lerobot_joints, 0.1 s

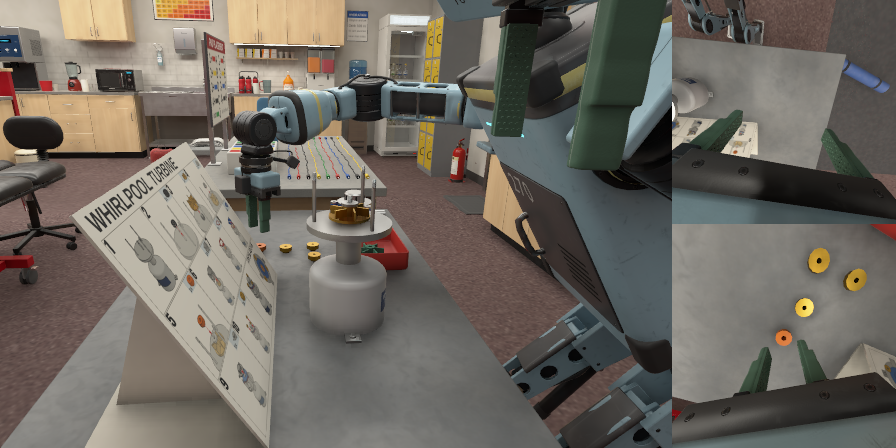R joints 125 32 -103 77 96 -79 1, 609 -210 65, 0 1 -100, -69 72 1, 37. L joints 60 121 1 122 131 -100 28, 295 417 348, 0 0 -100, 0 100 0, 110. Torso joints 345. Base. Camera 408 682 375, 3 -95 -32, -100 -4 1
{"right_j1.pos": 124.7, "right_j2.pos": 31.9, "right_j3.pos": -103.5, "right_j4.pos": 77.4, "right_j5.pos": 95.8, "right_j6.pos": -78.9, "right_j7.pos": 0.7, "right_grip.pos": 34, "left_j1.pos": 59.6, "left_j2.pos": 120.9, "left_j3.pos": 1.2, "left_j4.pos": 121.7, "left_j5.pos": 130.7, "left_j6.pos": -100.2, "left_j7.pos": 28.0, "left_grip.pos": 100, "t1.pos": 345.2, "forward.pos": 0.0, "left.pos": 0.0, "turn_left.pos": 0.0}

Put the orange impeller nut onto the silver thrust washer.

{"right_j1.pos": 123.9, "right_j2.pos": 31.8, "right_j3.pos": -103.7, "right_j4.pos": 77.2, "right_j5.pos": 95.3, "right_j6.pos": -78.1, "right_j7.pos": 0.7, "right_grip.pos": 34, "left_j1.pos": 59.6, "left_j2.pos": 120.8, "left_j3.pos": 1.1, "left_j4.pos": 121.9, "left_j5.pos": 130.6, "left_j6.pos": -100.1, "left_j7.pos": 28.0, "left_grip.pos": 100, "t1.pos": 346.8, "forward.pos": 0.0, "left.pos": 0.1, "turn_left.pos": 0.0}
